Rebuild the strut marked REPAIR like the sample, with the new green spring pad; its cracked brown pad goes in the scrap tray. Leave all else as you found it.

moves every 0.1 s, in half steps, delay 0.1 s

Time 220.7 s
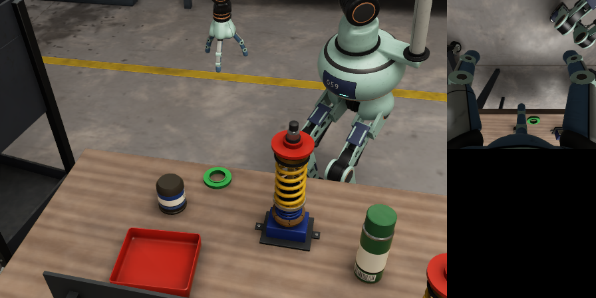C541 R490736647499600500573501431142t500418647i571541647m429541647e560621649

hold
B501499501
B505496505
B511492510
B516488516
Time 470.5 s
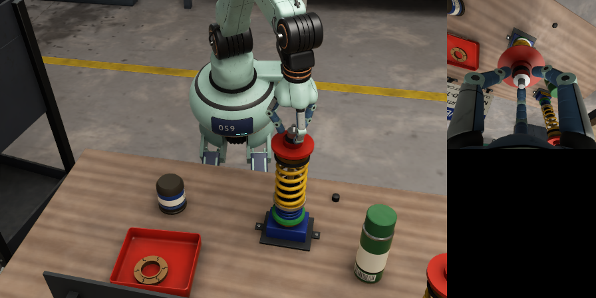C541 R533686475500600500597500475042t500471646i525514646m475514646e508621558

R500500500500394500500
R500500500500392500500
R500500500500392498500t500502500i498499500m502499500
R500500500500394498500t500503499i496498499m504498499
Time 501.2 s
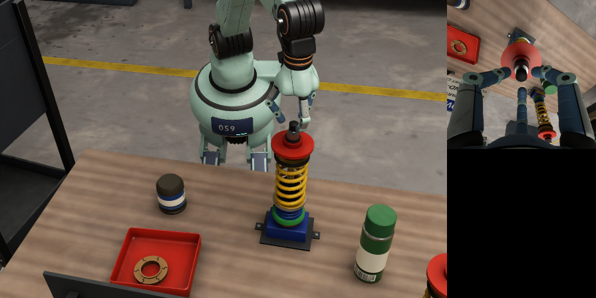C541 R533677475500600500597500474047t500468645i527515646m473517645e508621558

R490442535t500496501
R486442557i502501500
R481450577
R478462584
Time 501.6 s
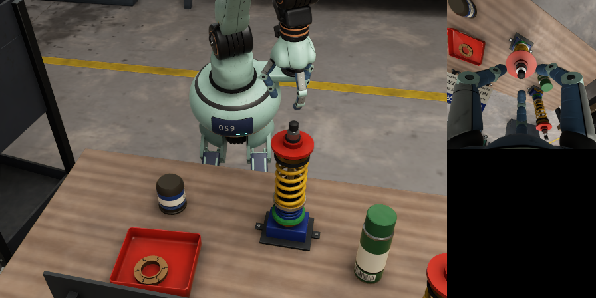C541 R531665485500600500597500474059t500463647i532518646m467519646e506616565

R479472580
R483482569
R485492549
R490498533
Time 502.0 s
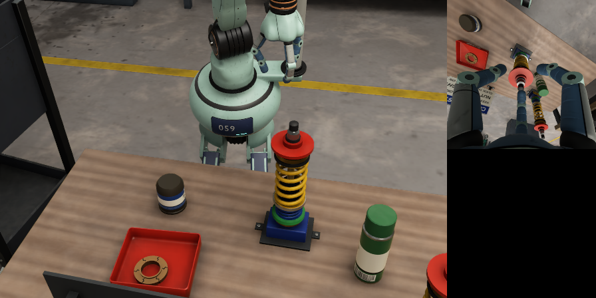C541 R527659501500600499597500474059t500463647i533519646m467519646e500609582

R495500516
hold
hold
hold
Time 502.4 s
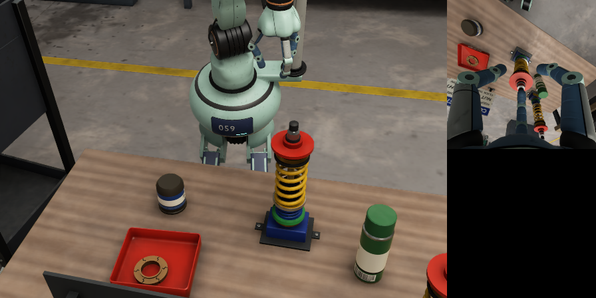C541 R526659504500600500597500474059t500463647i533519646m467519646e498607586

hold
hold
hold
hold
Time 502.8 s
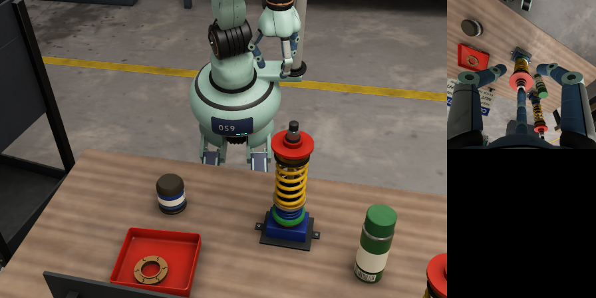C541 R526659504500600500597500474059t500463647i533519646m467519646e498607586

hold
hold
hold
hold
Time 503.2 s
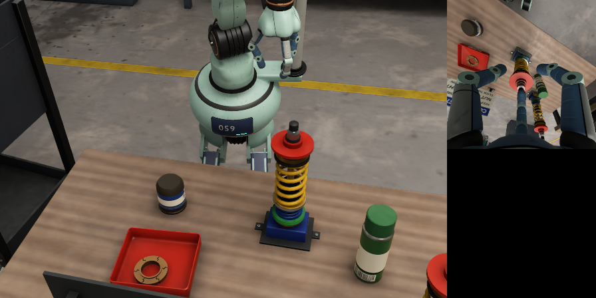C541 R526659504500600500597500474059t500463647i533519646m467519646e498607586

done
